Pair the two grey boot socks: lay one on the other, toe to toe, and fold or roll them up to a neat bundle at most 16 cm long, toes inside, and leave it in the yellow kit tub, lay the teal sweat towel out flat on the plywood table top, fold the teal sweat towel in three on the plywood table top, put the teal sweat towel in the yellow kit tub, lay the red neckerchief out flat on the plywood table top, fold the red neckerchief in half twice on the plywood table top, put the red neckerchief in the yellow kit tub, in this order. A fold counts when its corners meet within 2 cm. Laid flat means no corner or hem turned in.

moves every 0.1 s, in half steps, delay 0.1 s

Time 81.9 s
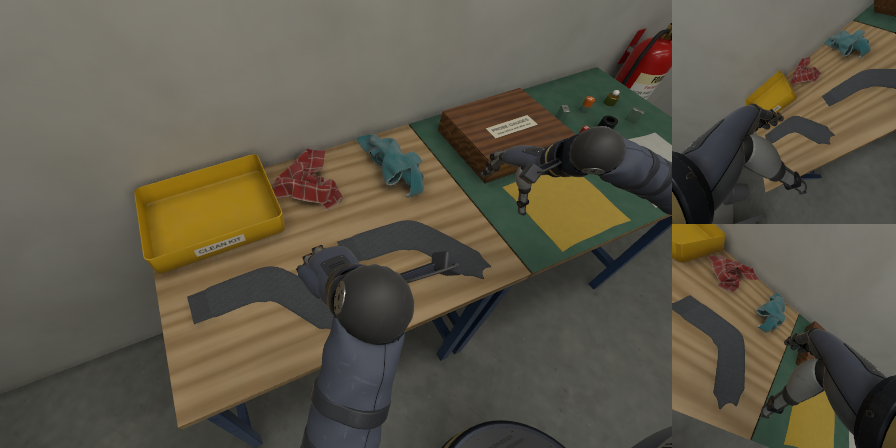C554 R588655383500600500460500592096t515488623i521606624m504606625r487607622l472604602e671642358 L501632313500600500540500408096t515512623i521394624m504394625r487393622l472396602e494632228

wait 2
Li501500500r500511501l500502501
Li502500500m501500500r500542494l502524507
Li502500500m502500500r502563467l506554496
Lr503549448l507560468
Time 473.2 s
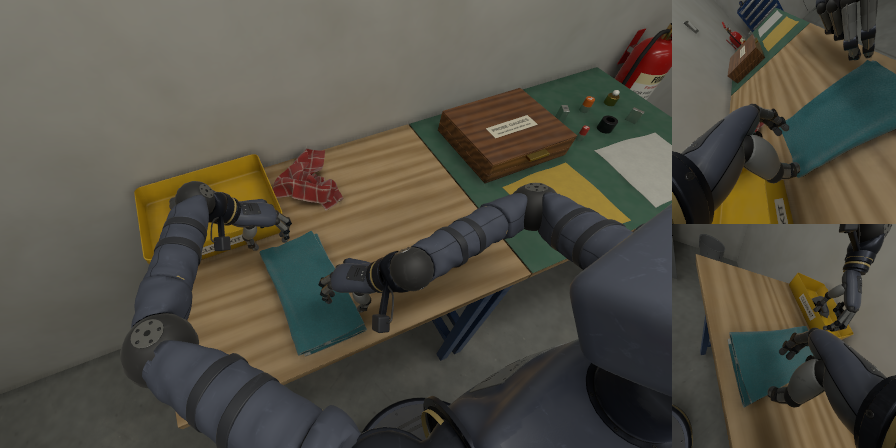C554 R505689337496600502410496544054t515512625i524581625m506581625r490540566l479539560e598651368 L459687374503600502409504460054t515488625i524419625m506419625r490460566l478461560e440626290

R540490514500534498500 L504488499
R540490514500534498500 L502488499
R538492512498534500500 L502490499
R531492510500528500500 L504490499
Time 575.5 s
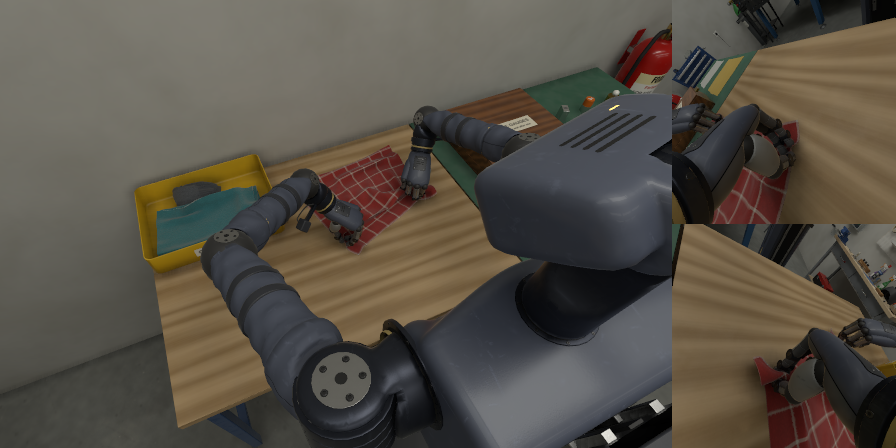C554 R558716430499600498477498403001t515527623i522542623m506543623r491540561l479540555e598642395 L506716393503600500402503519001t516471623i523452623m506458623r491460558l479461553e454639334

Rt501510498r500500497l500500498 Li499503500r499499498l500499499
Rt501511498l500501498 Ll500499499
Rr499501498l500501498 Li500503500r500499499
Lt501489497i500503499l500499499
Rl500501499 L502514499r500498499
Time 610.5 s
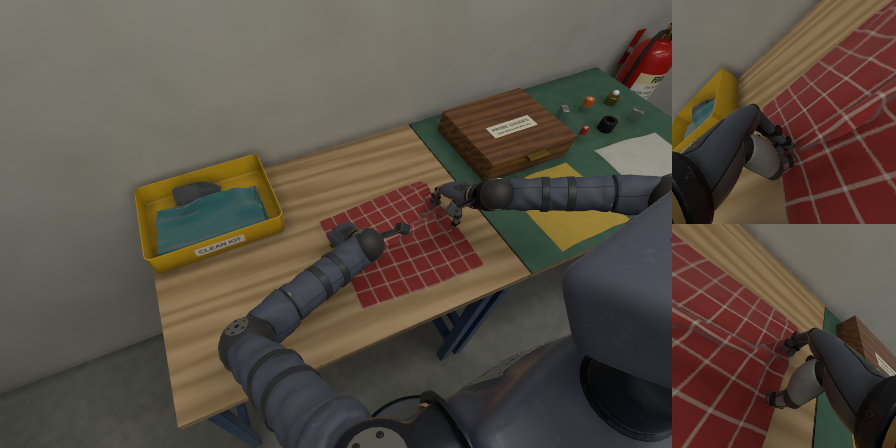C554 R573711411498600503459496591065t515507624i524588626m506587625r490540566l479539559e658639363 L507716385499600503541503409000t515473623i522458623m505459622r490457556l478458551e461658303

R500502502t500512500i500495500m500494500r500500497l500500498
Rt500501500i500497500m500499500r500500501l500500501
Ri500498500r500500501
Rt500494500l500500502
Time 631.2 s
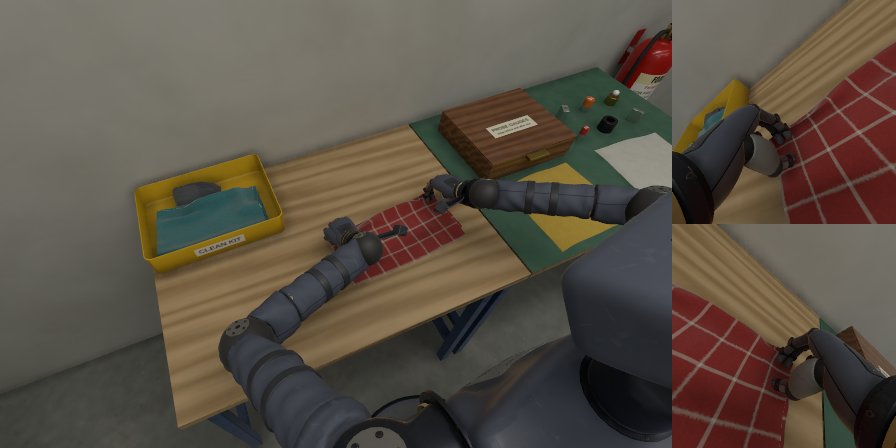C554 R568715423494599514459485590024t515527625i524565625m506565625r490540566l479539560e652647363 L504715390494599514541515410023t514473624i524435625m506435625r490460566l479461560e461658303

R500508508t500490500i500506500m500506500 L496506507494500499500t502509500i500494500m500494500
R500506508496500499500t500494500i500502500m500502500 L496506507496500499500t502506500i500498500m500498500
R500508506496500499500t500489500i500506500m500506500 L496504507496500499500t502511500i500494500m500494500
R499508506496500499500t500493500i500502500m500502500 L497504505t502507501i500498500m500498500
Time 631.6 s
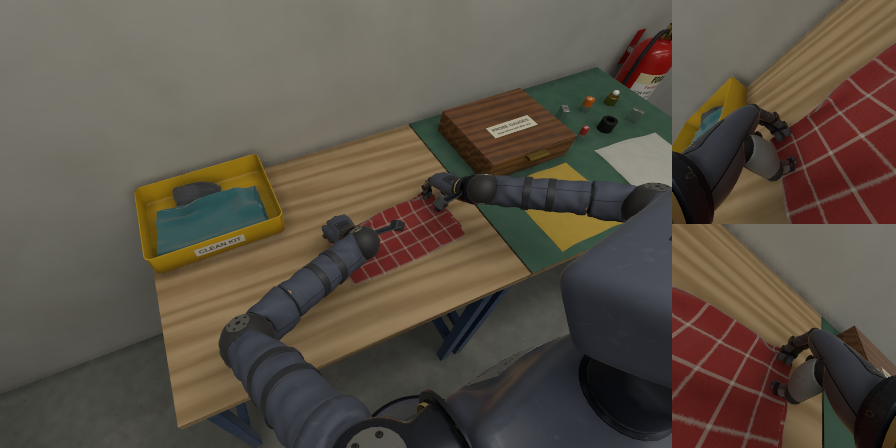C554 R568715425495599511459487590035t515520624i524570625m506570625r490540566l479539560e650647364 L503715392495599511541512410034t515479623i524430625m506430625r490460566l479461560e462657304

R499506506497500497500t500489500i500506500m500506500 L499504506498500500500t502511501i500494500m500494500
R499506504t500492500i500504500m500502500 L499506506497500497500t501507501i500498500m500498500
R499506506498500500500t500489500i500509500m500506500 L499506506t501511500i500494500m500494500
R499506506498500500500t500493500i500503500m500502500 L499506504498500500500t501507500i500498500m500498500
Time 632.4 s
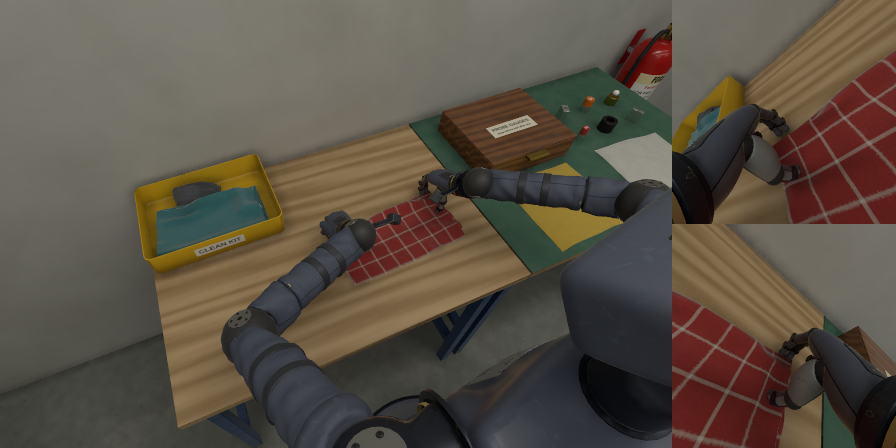C554 R567715427496600508459491591059t515506624i524581625m507581625r490540566l479539560e648646366 L502715394497600508541509409058t516492624i524420625m506419625r490460566l479461560e463656305

R499506504t500492500i500506500m500505500 Lt500509500i500494500m500494500
R499506504498500500500t500495500i500503500 L499506504t500506500i500497500m500497500
R499506504t501493500i500505500m500505500 L499506504498502500500t500508499i500494500m500494500
R499506506t501495500 L497506505
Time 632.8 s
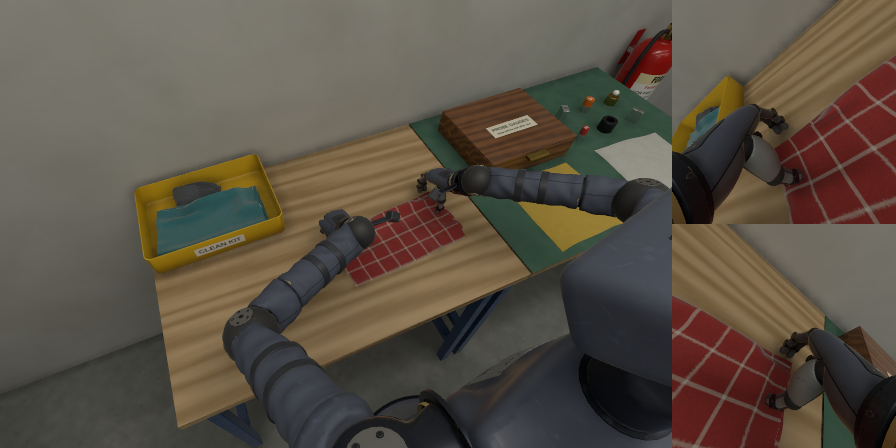C554 R566715428497600507459492591070t515501624i524586625m507586625r490540566l479539560e646646366 L501715395497600507541507409070t515499624i524414626m506414625r490460566l479461560e463656306

Rt501497500 L497504503500500500500t501504500
Rt501499500 Lt500501501
R502500500t501501500 L500498500t500499501
R502490499500498500500t501502500e503488503 L500488498t500497500
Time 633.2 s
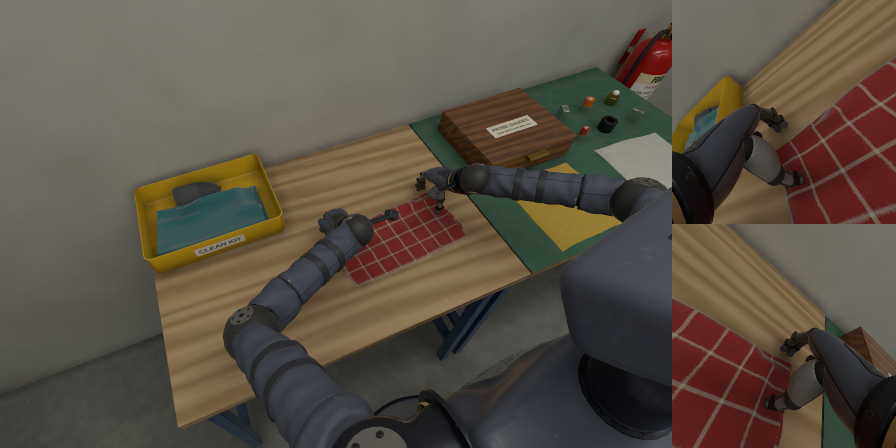C554 R566715429497600507459493591074t515499624i524588625m507588625r490540566l479539560e646646367 L501715396497600506541507409075t515501624i524411625m506411625r490460566l479461560e463655306

R502472499t501503500e509478504 L498472500t500497500
R502452499t500503500i500502500m500502500 L499454498500502500500t500499500i500499500m500498500
R509448496500494500500 L496448491500508500500t499498500
R518450492500486498500t499502500 L490450481500514500500i500499500m500499500
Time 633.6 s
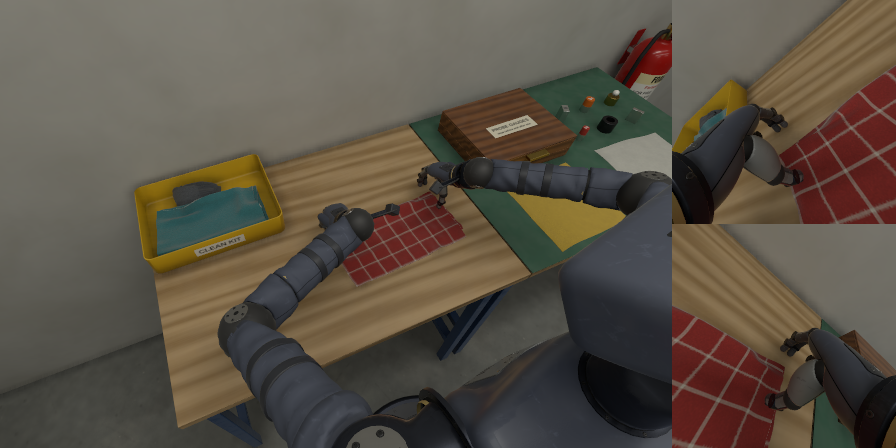C554 R567707429497600507457493590073t516502624i524590625m507590625r490540566l479539560e649641367 L501707395497600506539507408074t515499624i524411626m507410625r490460566l479461560e460652306

R530458487499478498500 L484458473498522500500
R539466483498472500500 L480466464498528500500t500499500e449468466
R544470482498468500500 L479470460498532500500
R546472481498466500500 L478470457498534500500
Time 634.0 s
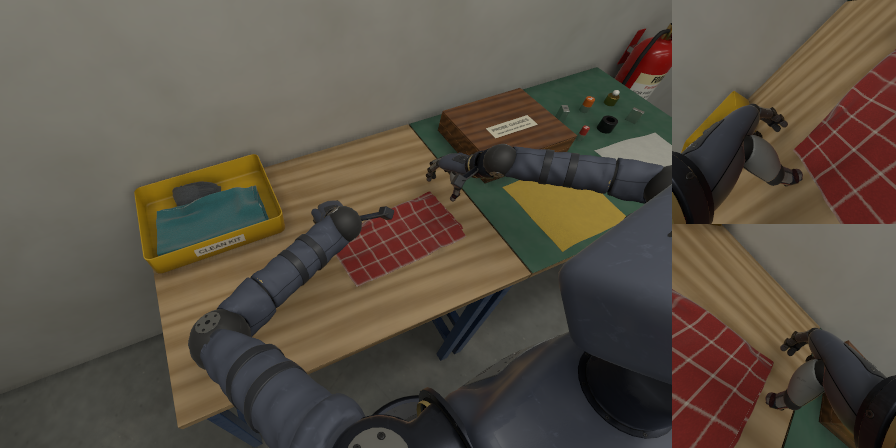C554 R575699425497600505441494580072t515503624i524590625m507590625r490540566l479539560e659634364 L497699388498600506521506402072t515497624i524410626m507410625r490460566l479461560e450646299

R546470483496466499500 L477470459498534500500
R546470483497466497500 L477472459498534500500
R544472482499466498500 L479474460496532499500
R542474482498468500500 L479474462496530499500
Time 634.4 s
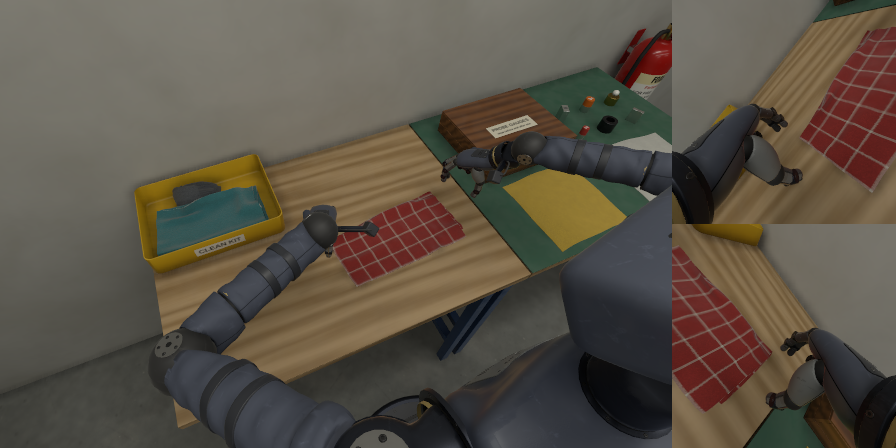C554 R585693421497600503422496563072t515503624i524590625m507590625r490540566l479539560e667628359 L492693379500600505496505400072t515497624i524410626m507410625r490460566l479461560e441640289

R534478486498474500500 L483478469498526500500
R523484491500482500500 L489484479498518500500
R512492495500490500500 L493492488498510500500
hold
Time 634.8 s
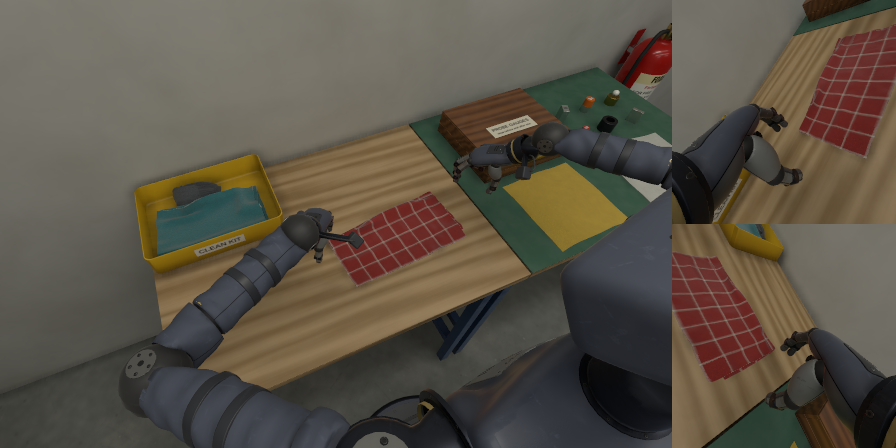C554 R590689419497600503414496551072t515503624i524590625m507590625r490540566l479539560e671626356 L490689374500600504482504402072t515497624i524410626m507410625r490460566l479461560e437636283

R502500500
hold
hold
hold
R490512499500504500500t500507500i500495500m500495500
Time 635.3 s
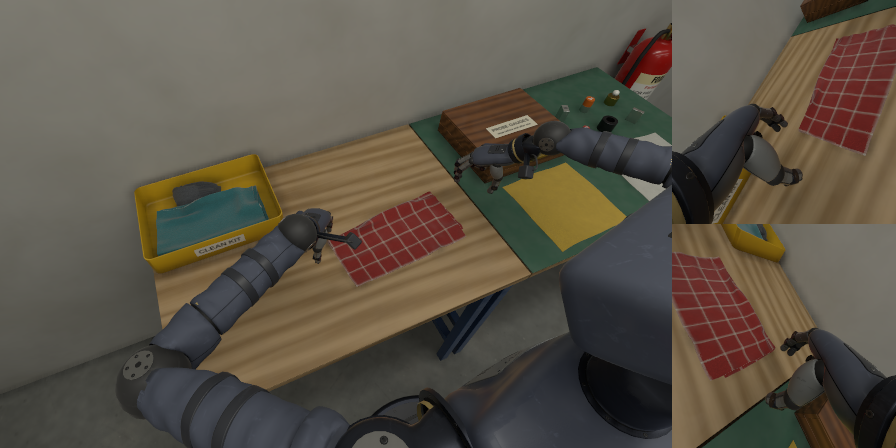C554 R590689419497600502414496551072t515503624i524590625m507590625r490540566l479539560e671626356 L490689374500600503481503402072t515497624i524410626m507410625r490460566l479461560e437636283

R478526498500510500500
R463544499500520502500t500506500i500495500m500495500
R453558498501526502500i500499500m500499500
R451566498501524502500t500507500i500497500m500497499r500500498l500500499
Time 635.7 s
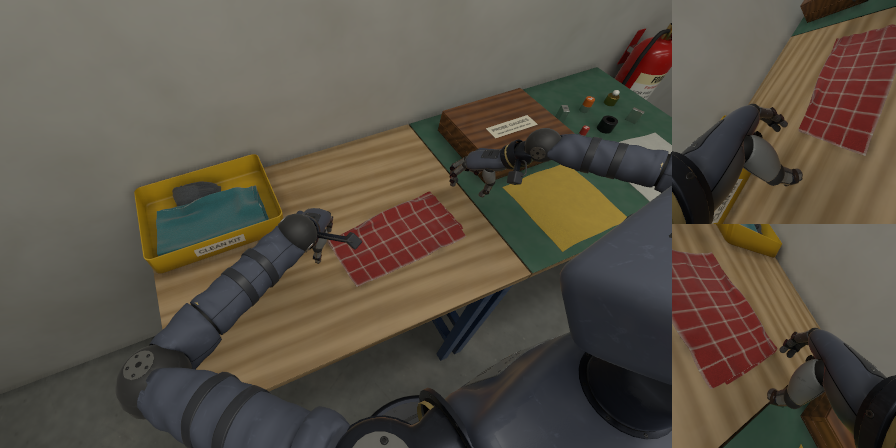C554 R585696419496600502420496560060t515510624i524585625m507585625r490540566l479539560e667629359 L490689374500600503481503402072t515497624i524410626m507410625r490460566l479461560e437636283

R457562497502520500500t500502501i500499500m500499500r500500499l501500500e466530520
R472554495502512500500t501506500i500496500m500496500r500500499l500500499
R484544496t500497500i500499500m500499500r500500501l500500501
R495532497
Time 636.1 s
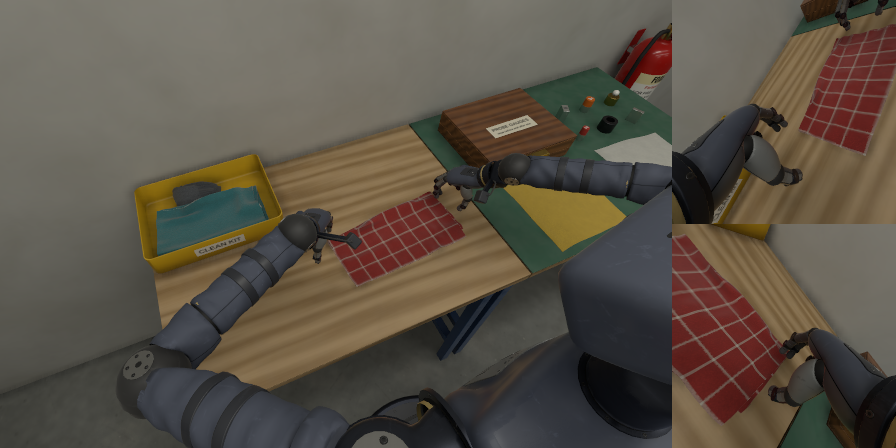C554 R577709419496600504428495569052t515515624i524582625m507582625r490540565l479539559e661635362 L490689374501600503481503402072t515497624i524410626m507410625r490460566l479461560e437636283

R496518499m500501500
R500510500
hold
hold
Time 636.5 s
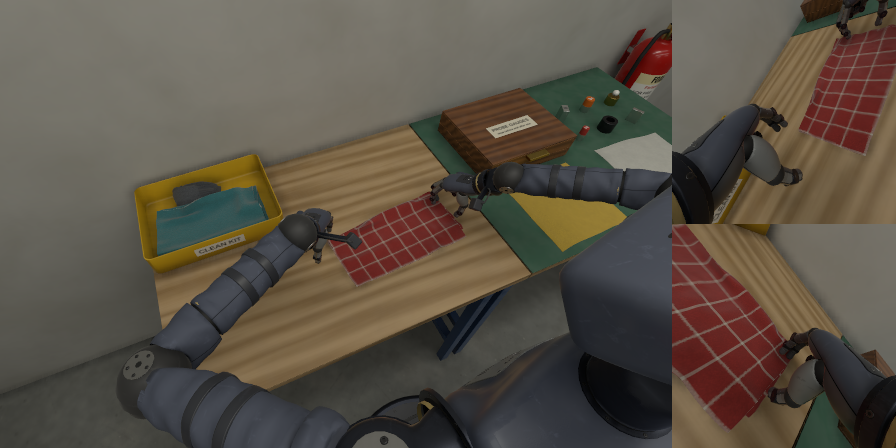C554 R576713418496600504428494569056t515511624i524582625m507583625r490540566l478539560e660637362 L490689374500600503481503402072t515497624i524410626m507410625r490460566l479461560e437636283

hold
R499506498499500498500
R499512498
R498514500499500498500
R498512500499500498500
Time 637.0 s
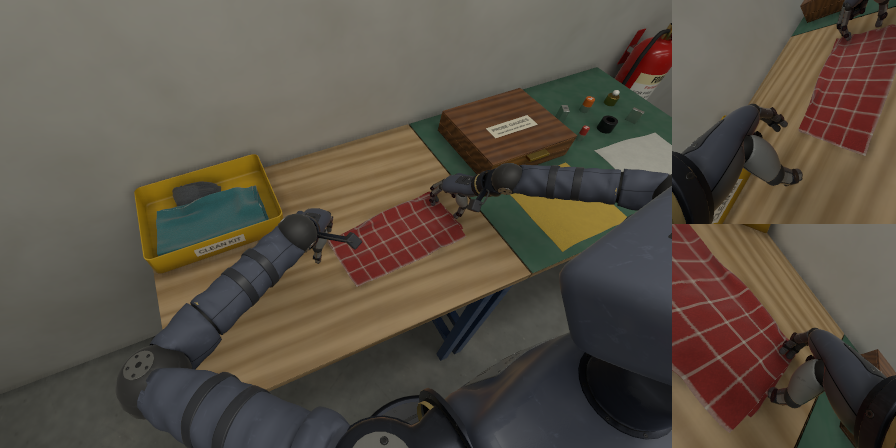C554 R576714418497600503428496569056t515511624i524582625m507583625r490540566l478539560e659638362 L490689374500600503481503402072t515497624i524410626m507410625r490460566l479461560e437636283

R500508500
R502506500
hold
Rt500497500i500503500m500503500
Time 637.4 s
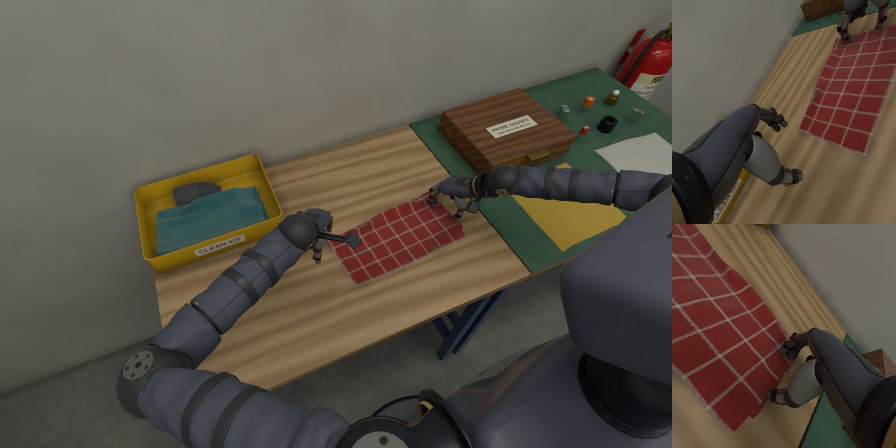C554 R576715418498600503428497569056t515511624i524582625m507583625r490540566l478539560e658638363 L490689374500600503481503402072t515497624i524410626m507410625r490460566l479461560e437636283

R500502502498504500500
R499502504498508500500t500495500i500503500m500503500
R499502506500510500500t500494500i500503500m500503500
R499502506500510500500t500494500i500503500m500503500
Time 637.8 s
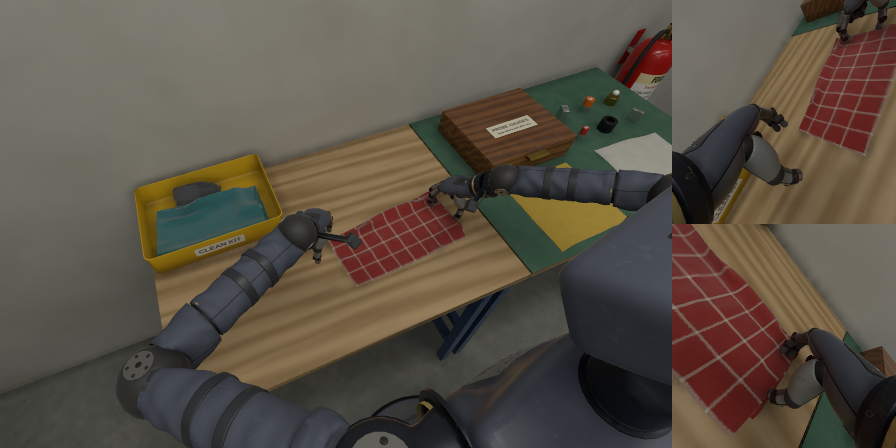C554 R576716419498600502430498572063t515508624i524586625m507586625r490540566l478539560e658639363 L490689374500600503481503402072t515497624i524410626m507410625r490460566l479461560e437636283

R499502506500508500500t500493500i500504500m500504500
R499502506500508500500t500493500i500504500m500504500
R499502506500508500500t500493500i500504500m500504500
R499502506500508500500t500493500i500504500m500505500
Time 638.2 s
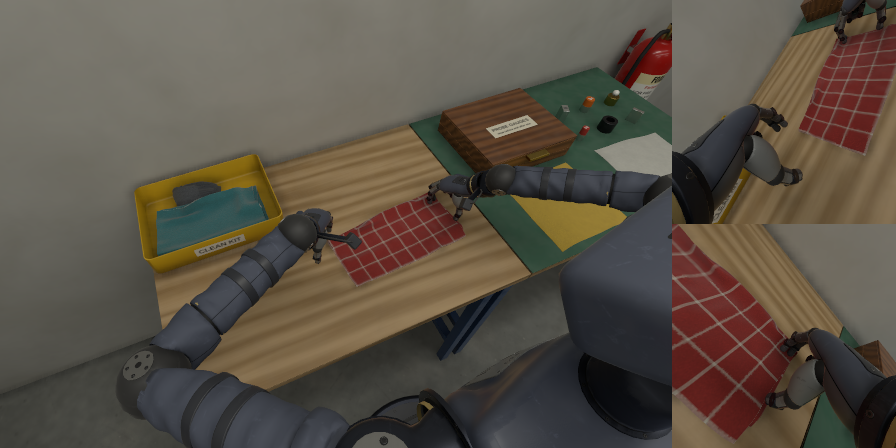C554 R575716420499600501435498576074t515501624i524590625m507590625r490540566l478539560e657640363 L490689374500600503481503402072t515497624i524410626m507410625r490460566l479461560e437636283

R500502506502506500500t500494499i500504500m499506500
R500500506502506500500
R499500504500504500500m499503501
Rt500499500m500501500
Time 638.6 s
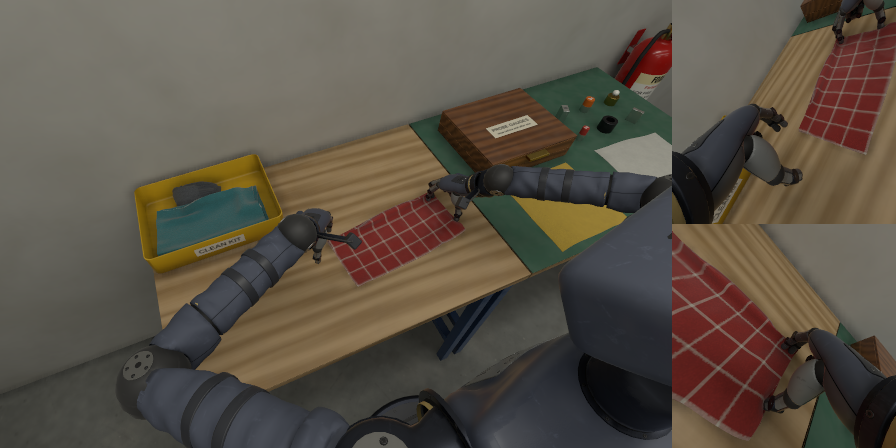C554 R575716421499600502439498579085t515495624i524595626m506596625r490540566l478539560e656641363 L490689374500600503481503402072t515497624i524410626m507410625r490460566l479461560e437636283

R500496502t500502501m500499500
R500492500t500504501
R500484500t500506501i500499500m500499500l500500499
R500476500t501510501i499496500m500497500r500500497l500500497
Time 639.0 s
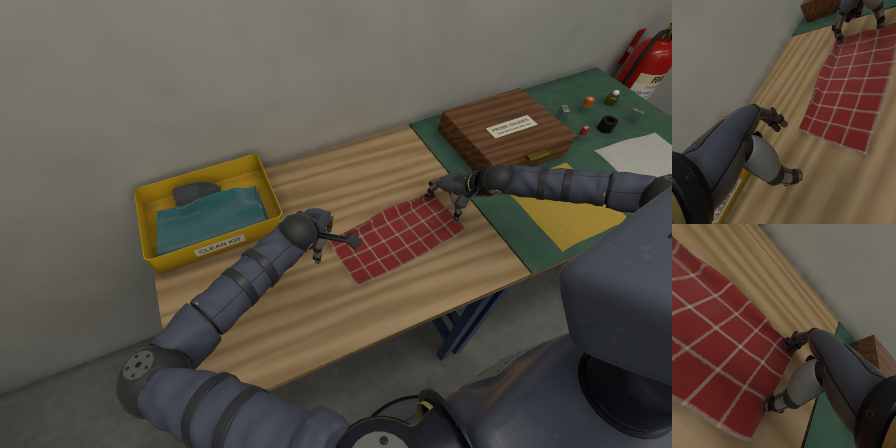C554 R575715421499600502439498579083t515497624i524595626m506595625r490540566l478539560e657640363 L490689374500600503481503402072t515497624i524410626m507410625r490460566l479461560e437636283

R500466500t500509501m500496500l501500497
R500464500t500498500i500501500m500501500r500500501l501500501
R500468500r500500502
R500474500l500500502
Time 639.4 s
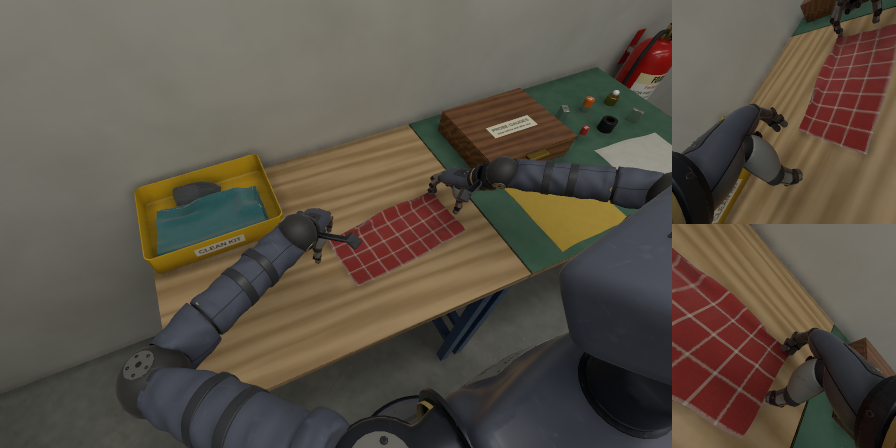C554 R575708421499600502439498579076t515502625i523593626m506594625r490540565l479539559e658637363 L490689374500600503481503402072t515497624i524410626m507410625r490460566l479461560e437636283

R500486500t500498499i500501500
hold
hold
hold
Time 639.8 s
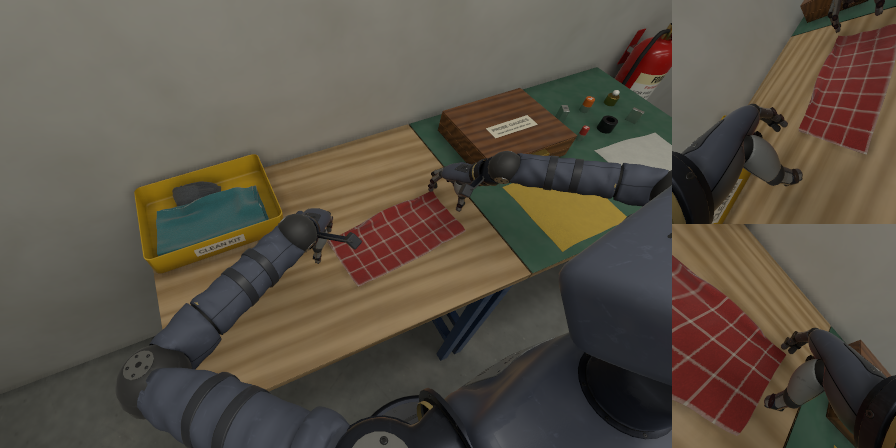C554 R575705421499600502439498579081t515499624i524595626m506595625r490540566l479539560e658636363 L490689374500600503481503402072t515497624i524410626m507410625r490460566l479461560e437636283

R500494502500494500500t500504500i500497500m500496500 L505504503498496500500t500495500i500504500m500504500
R500488506500488500500t500505501i500499500m500498500 L511510505496490499500t500487500i500511500m500512500
R501480511500478500500t500510501i500496500m500496500r500501498l500500498e500478506 L522520510494480500500t500487500i500512500m500512500
R500474515500470500500t500501500i500499500m500499500r500501500l501500500 L530528512490474499500t500498500i500501500m500501500
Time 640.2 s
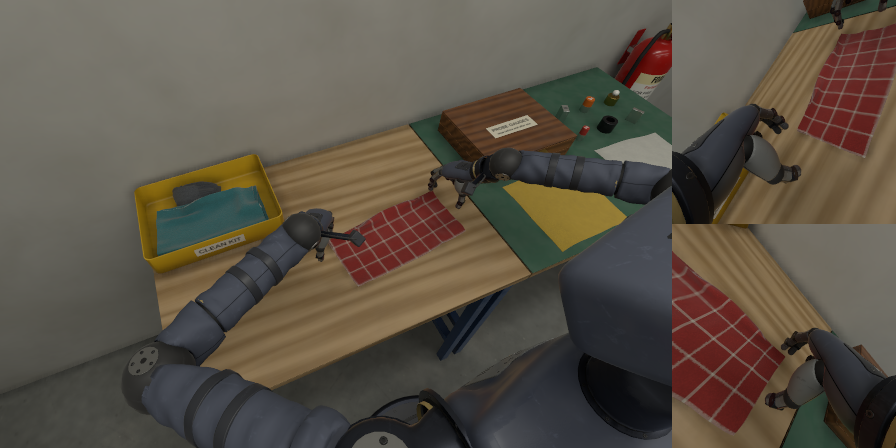C554 R575703422499600502432498573073t515505625i524592626m506592625r490540565l479539559e658634364 L492691375501600501489501401052t515487624i524420626m507420626r490460566l479461560e439638287

R501470519501464502500t500505500i500498500m500497500r500500499l500500499 L533534515488470499500t500494499i500503499m500503499r500500499l500500499
R501468519500462502500t500497499i500501500m501500500r500500501l500500501 L533534515487468501500t500502500i500501500m500501500r500500501l501500500e537518551
R499466518500462500500i500499500m500499500 L537534516487468501500t500496500i500504500m500505500r500500499l500500499
R496468516500462500500 L535534515488468499500r500500501l500500501
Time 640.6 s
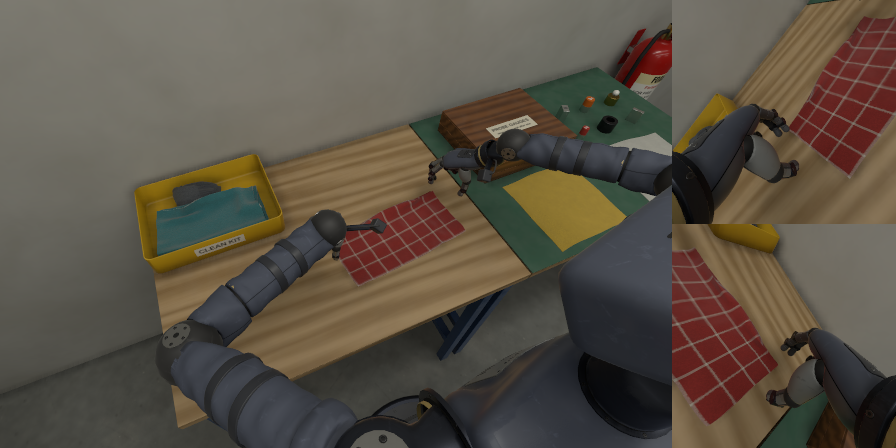C554 R575696426498600501415497552071t515505624i524591626m506591625r490541566l479539559e657631366 L500699378502600492512491401048t515485624i524422625m507422625r490460566l479461559e447642297

R492470515502462500500 L531538514490474499500t500495500i500502500r499500500l500501500
R485472511501462502500 L527540515494480500500t500499500r500500501l500500501
R478478507500466502500 L519542513496488501500
R474484504500472500500 L514544512
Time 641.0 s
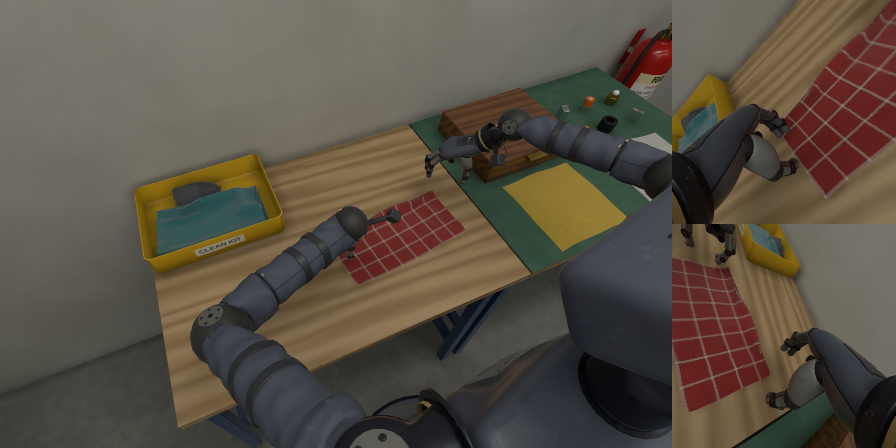C554 R572691429496600501404496528072t515504624i524590626m506590625r490541566l479539560e652632368 L505707381504599486527485405043t515482624i524424625m507424625r490460566l478461560e455648304

R481490501500480498500 L506536508
R488494499500488500500 L503526505
R492496498500492500500 L499516504
R492496500500490500500 L496506507
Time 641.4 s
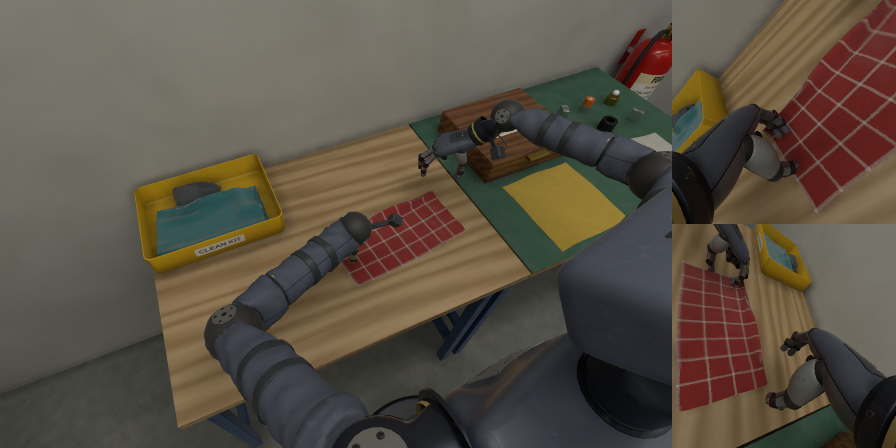C554 R569689429496600501402496517072t515504624i524590626m506590625r490541566l479539560e648632370 L506714382504599486527485405044t515482624i524424625m507424625r490460566l478461560e458651305

R489494501500484500500 L493502511
R483492502500478500500 L492500515
R481492501500476500500 L492498515
R482492499500476500500e467494514 L492496515
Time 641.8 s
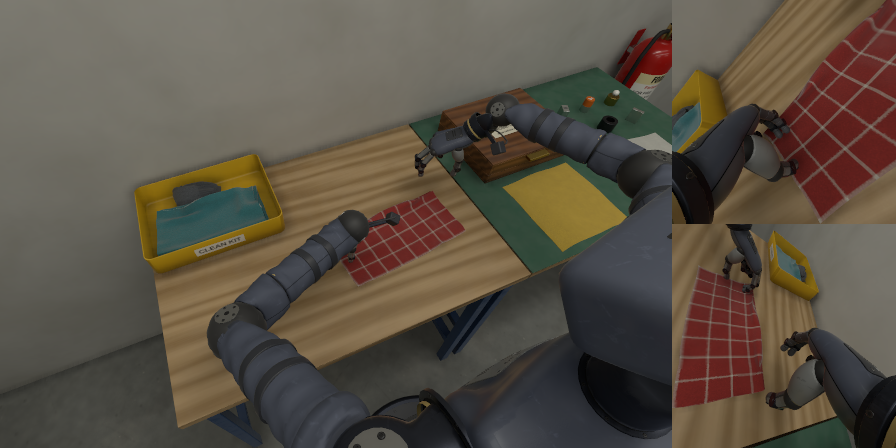C554 R566688429496600500400496502072t515504624i524590626m506590625r490541566l479539560e643633372 L505714385504599486527485405044t515482624i524424625m507424625r490460566l478461560e459650306

R487494501500482500500 L496486509
R492494500500488500500 L497472505t500505500i500496500m500496500e494480507
R496498499 L496452499500502500500t500513500i500487500m500487500
L494440492502508500500t500513500i500487500m500487500
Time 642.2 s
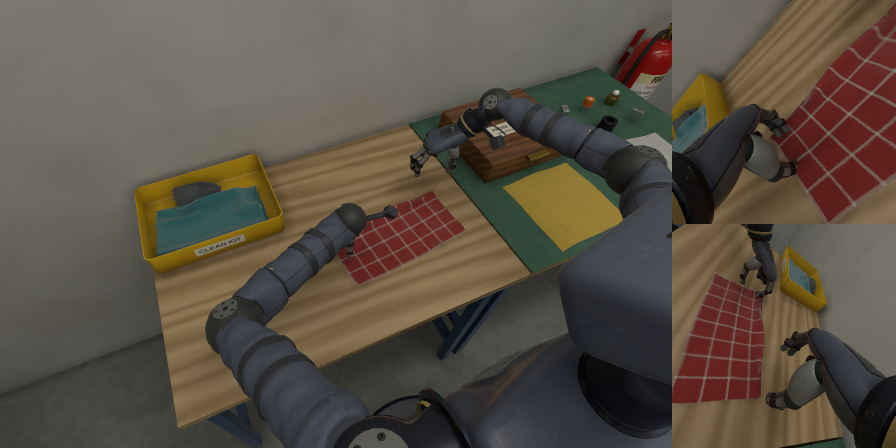C554 R564687429496600500400496492072t515504624i524590626m506590625r490541566l479539560e639632374 L504708386504599486527485405054t515488624i524418626m507419625r490460566l478461560e457647307

L490446483504518499500t500509500
L485460478506526500500
L480474472509532498500
L479480470509536498500
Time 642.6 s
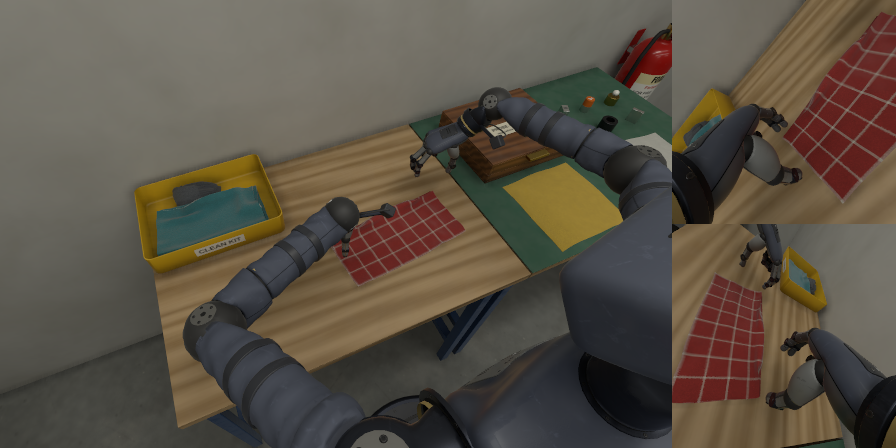C554 R564687429496600500400496492072t515504624i524590626m506590625r490541566l479539560e639632374 L501699382502600490509490401071t515497624i524410625m507410625r490460566l478461560e450643300

L479484468509538498500
L479482468509536498500
L479484468509536498500e462474453
L479484470509536498500e466474454
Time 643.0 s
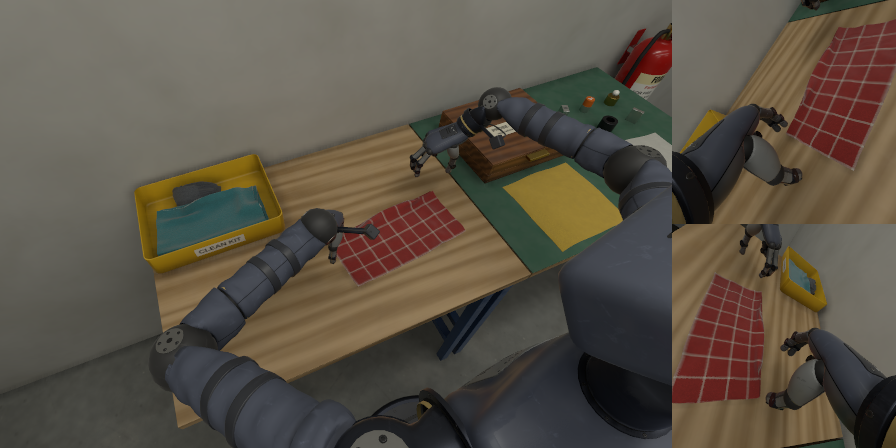C554 R564687429496600500400496493072t515504624i524590626m506590625r490541566l479539560e639632374 L496695375501600497482497402072t515497624i524410625m507410625r490460566l478461560e441639290

L479484470508536500500
L480486472508532500500
L485488480506524500500
L489492487504516499500
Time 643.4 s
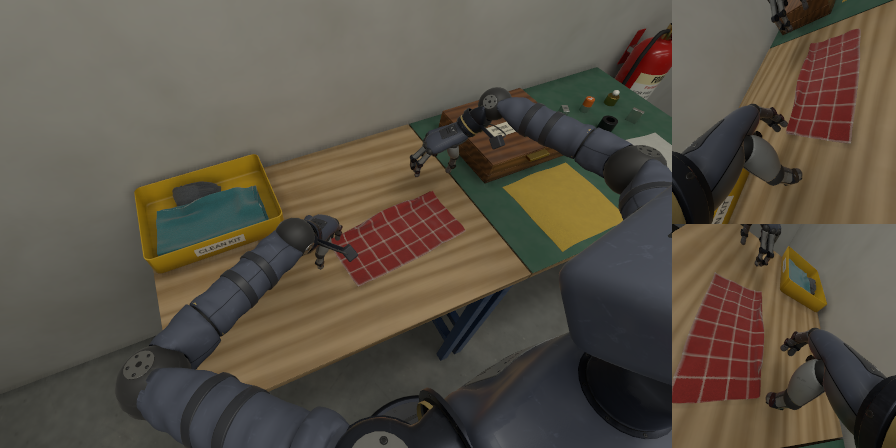C554 R564687429496600500400496493072t515504624i524590626m506590625r490541566l479539560e639632374 L492692370501600503460503408072t515497624i524410625m507410625r490460566l478461560e436635282

L496496493
hold
hold
hold
L505506503498496500500t500494500i500505500m500505500
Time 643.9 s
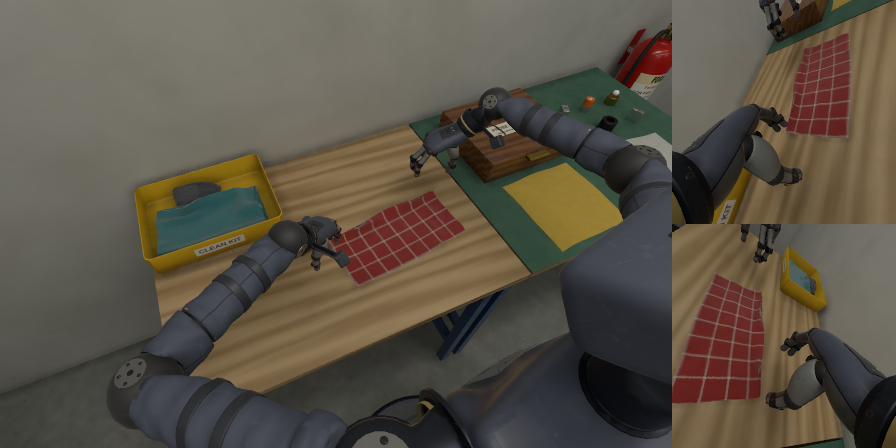C554 R564687429496600500400496493072t515504624i524590626m506590625r490541566l479539560e639632374 L492692369501600503457504410072t515497624i524410625m507410625r490460566l478461560e436635280

L510514509496492501500
L516524517491484502500t500495500i500505500m500505500
L523532522489476503500i500501500m500501500
L529538526489472503500t500493500i500503500m500503500r500500498l500500498
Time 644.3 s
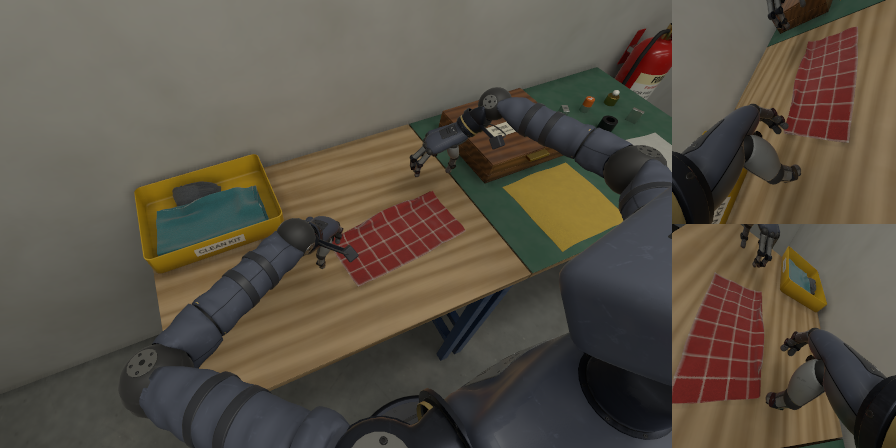C554 R564687429496600500400496493072t515504624i524590626m506590625r490541566l479539560e639632374 L495696372500600498468498405060t515491624i524415625m507415625r490460566l478461560e439638286

L530540526489472503500t500498500i500501500m500501500r500500499l500500499
L529540526489474503500t500493500i500504500m500504500r500500499l501500499
L525540523491478504500t500501500i500501500m500501500r500500501l501500501
L520540519495486503500t500502500
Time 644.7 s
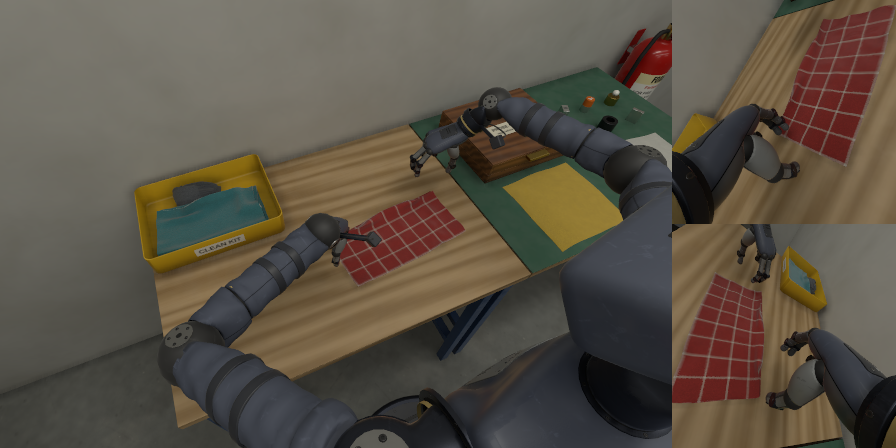C554 R564687429496600500400496493072t515504624i524590626m506590625r490541566l479539560e639632374 L501705377499599489486489402052t515485624i524418625m506418625r490460565l479461559e447644296

L514538516498492501500
L510536511e517512515
L507530506
L503518503
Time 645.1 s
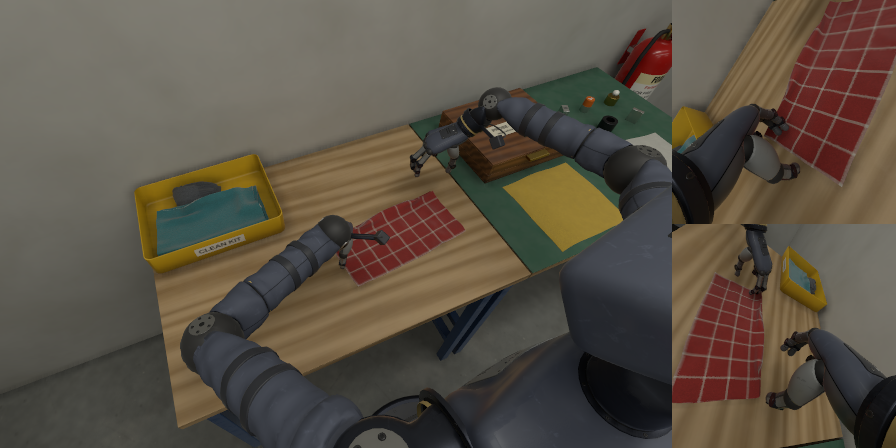C554 R564687429496600500400496493072t515504624i524590626m506590625r490541566l479539560e639632374 L503713380499599488490488401055t515488624i524418625m506418625r490460566l479461560e451647300

L502510500
L500504500
hold
hold
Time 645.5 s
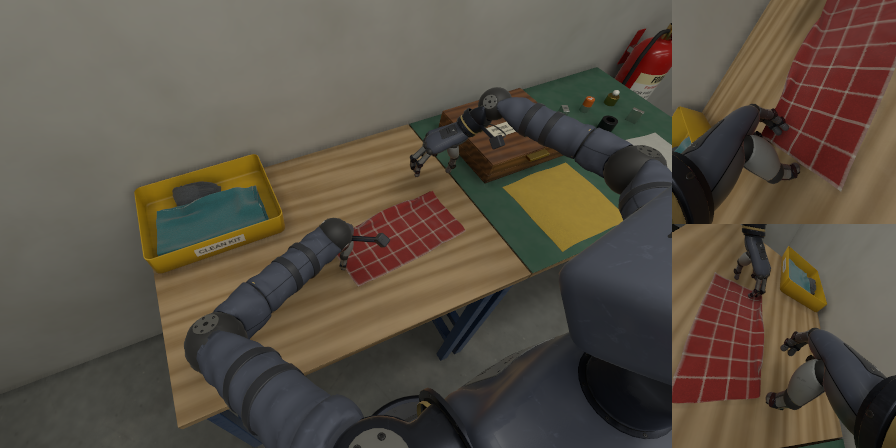C554 R564687429496600500400496493072t515504624i524590626m506590625r490541566l479539560e639632374 L503714380499599488490488401055t515488624i524418625m506418625r490460566l479461560e452648300

L498500500
L498500501
L497500503
L498500508
L495500511
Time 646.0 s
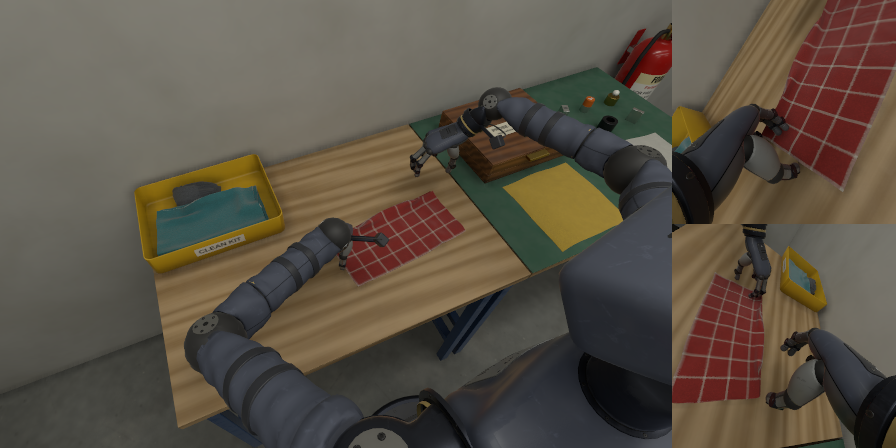C554 R564687429496600500400496493072t515504624i524590626m506590625r490541566l479539560e639632374 L503714381499599488490488401055t515488624i524418625m506418625r490460566l479461560e452647300

L493500513
L493500513
L493498511
L496498507
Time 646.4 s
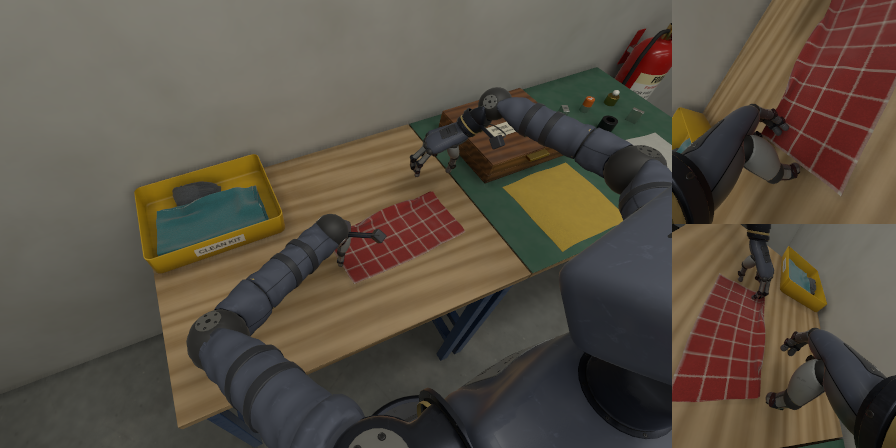C554 R564687429496600500400496493072t515504624i524590626m506590625r490541566l479539560e639632374 L501714384499599488490488401055t515488624i524418625m506418625r490460566l479461560e453647301

L497500505
hold
hold
hold
L500492500t500492500i500508500m500509500
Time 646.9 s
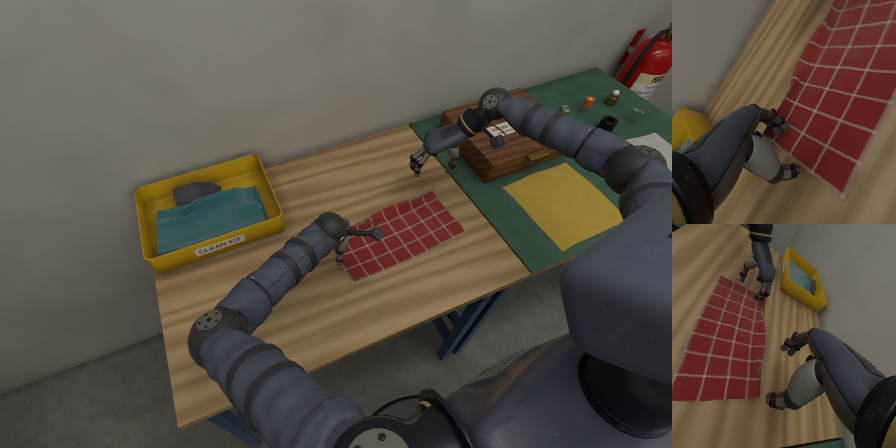C554 R564687429496600500400496493072t515504624i524590626m506590625r490541566l479539560e639632374 L501714384499599488490488401055t515488624i524418625m506418625r490460566l479461560e453647301

L500484498500498500500t500488500i500512500m500512500
L503476495502494500500t500488500i500512500m500512500
L507474487506490501500t500490500i500513500m500512500
L510480478510484502500t500490500i500505500m500505500
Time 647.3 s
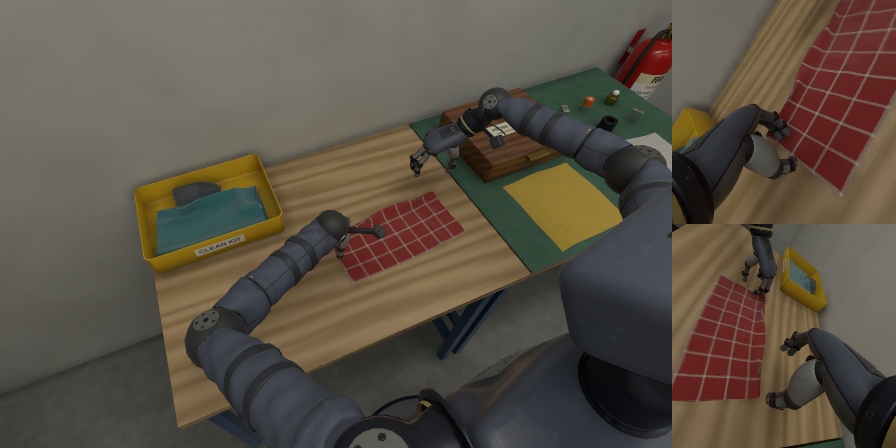C554 R564687429496600500400496493072t515504624i524590626m506590625r490541566l479539560e639632374 L502710383499600490494490401028t515475624i524432626m506433626r490460566l479461560e452646300

L514490469514476502500t500497500i500506500m500506500
L518496463518472502500t500496500
L520498462518470502500t500498499m500502499e501526480
L520500464518470502500t501492498i499504499m500504498r500500498l500500498e506528485
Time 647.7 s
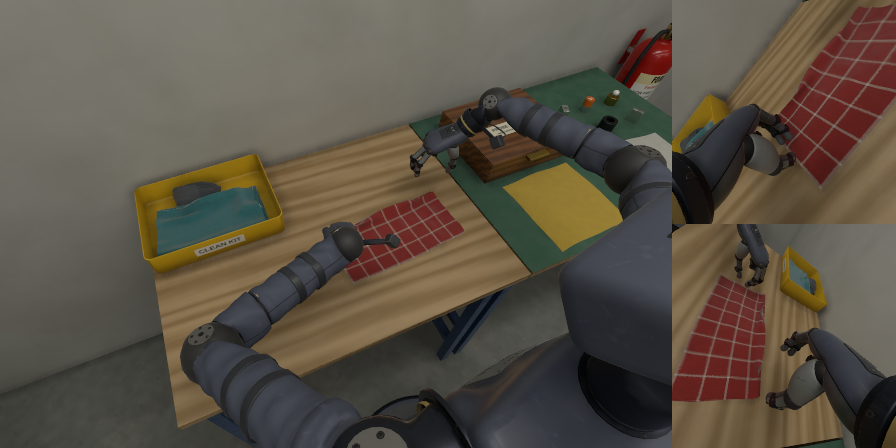C554 R564687429496600500400496493072t515504624i524590626m506590625r490541566l479539560e639632374 L505708376498600502513502401016t515470624i524438626m506438625r490460566l479461560e450651295

L520500464518470502500t500499500i500502500m500501500r499500500l500500499e512532486
L519506466516474502500t500496499i499503499m500503500r500500499
L516510469512480501500t500494498i499504499m500503499r500500497l500500498
L512522476506488501500t500501501i500498500m500499500r500500501l500500501
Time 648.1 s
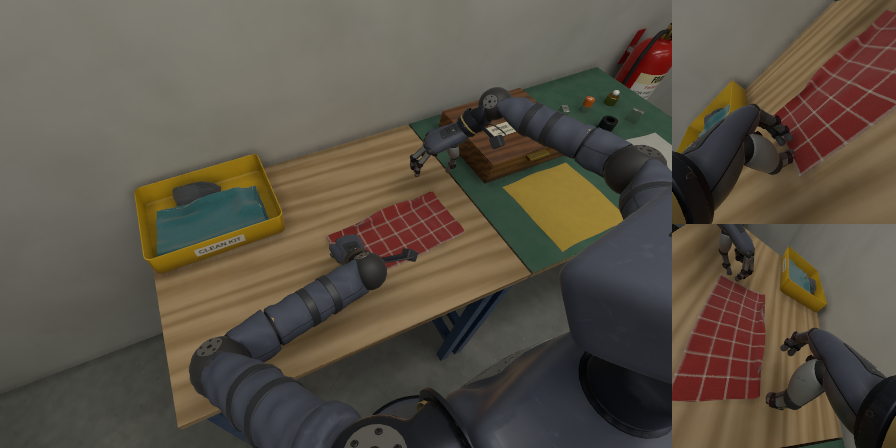C554 R564687429496600500400496493072t515504624i524590626m506590625r490541566l479539560e639632374 L509709370496599513532514406007t515464623i523442625m506441624r490460564l479461558e453658292

L508528484502494500500m500497501
L504528491r500500502
L503524495
L502516500
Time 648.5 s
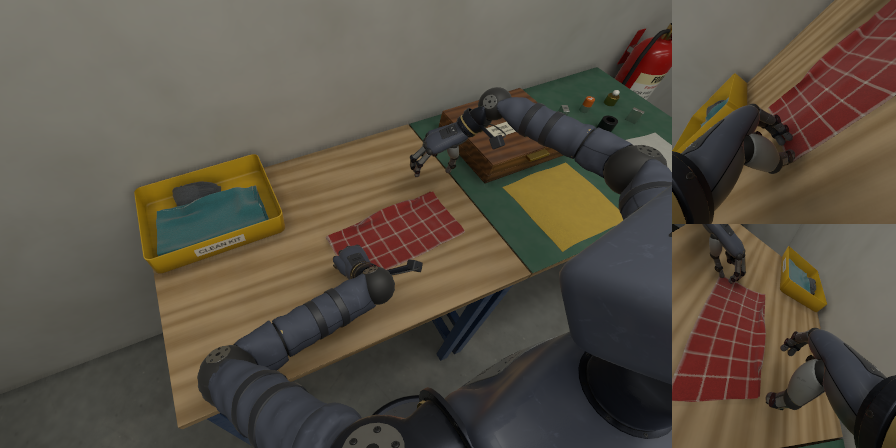C554 R564687429496600500400496493072t515504624i524590626m506590625r490541566l479539560e639632374 L510715367495599514534515407014t515467625i523439625m506439625r490460566l479461560e455661291

L501510504
L498508508
L497508514t501501500
L496508517t501502500
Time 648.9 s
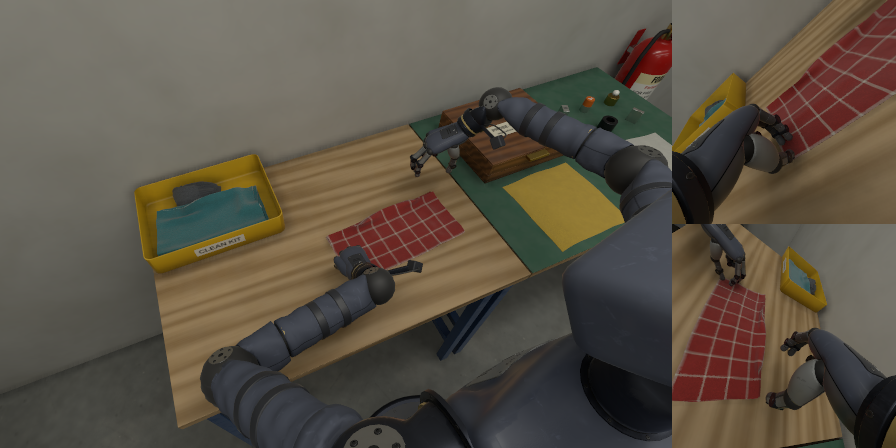C554 R564687429496600500400496493072t515504624i524590626m506590625r490541566l479539560e639632374 L510715369495599514534515407013t514466624i523439625m506439625r490460566l479461560e456662292

L496508516e503496511
L497508512
L498508508
Lt502502501
